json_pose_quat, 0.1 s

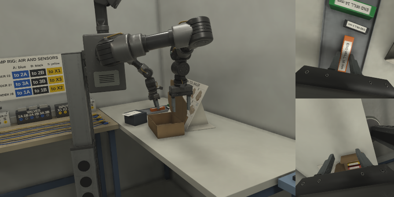R 406 -142 197, 0 7 -100, -100 -5 0, 66. L 418 597 30, 20 4 -98, 23 -97 0, 28. Base. Camera 46 -1415 540, 14 97 -21, 98 -16 -7
{"right": {"position": [0.406, -0.142, 0.197], "rotation": [0.023, -0.724, 0.689, 0.024], "gripper": 0.066}, "left": {"position": [0.418, 0.597, 0.030], "rotation": [0.011, -0.988, -0.114, -0.104], "gripper": 0.028}, "base": [0.000, 0.000, 0.000]}

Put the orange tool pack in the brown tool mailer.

{"left": {"position": [0.418, 0.597, 0.039], "rotation": [0.011, -0.988, -0.114, -0.105], "gripper": 0.000}}
